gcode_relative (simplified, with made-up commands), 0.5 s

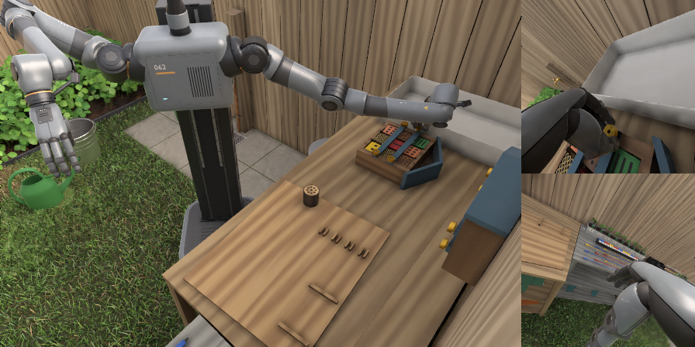R 451 -261 353, 0 1 -100, 94 34 1, 96, tips 17 -13 122, 29 106 123, 6 107 125, -18 107 121. L 97 818 101, 1 1 -100, 99 12 1, 19, tips 17 -29 124, 25 -64 125, 6 -65 125, -13 -40 66. Base. Camera 1196 232 946, -73 -1 -68, 3 100 -5

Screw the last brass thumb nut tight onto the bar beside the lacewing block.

T2 G91 G1 X2.5 Y-1.3 Z-1.1 A0.4 B-0.1 C-52.9 S1.2
T2 M100 (thumb) 1.6 -16.7 -6.6
T2 M100 (index) -1.1 9.1 -3.5
T2 M100 (middle) 0.0 8.8 -3.5
T2 M100 (ring) -0.1 0.0 -4.4
